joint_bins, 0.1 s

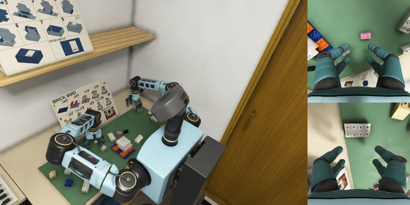R joints 97 43 -116 54 -73 76 9, 587 -396 69, 0 0 -100, -100 3 0, 72, tips 18 -44 131, 19 44 131, -19 44 131, -19 -44 131. L joints 103 22 -112 92 102 -73 -55, 478 58 89, 0 0 -100, 51 86 0, 41, tips 18 28 131, 19 -28 131, -19 -28 131, -19 28 131. Torso joints 658. Base. Camera -182 543 1027, 43 -68 -59, -78 -61 14

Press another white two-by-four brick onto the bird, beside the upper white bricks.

128 128 128 127 128 128 127 164 128 128 128 128 128 128 128 128 128 128 128 128 128 127 128 127 128 128 128 93 128 128 128 128 128 128 128 128 128 128 128 128 128 128 124 128
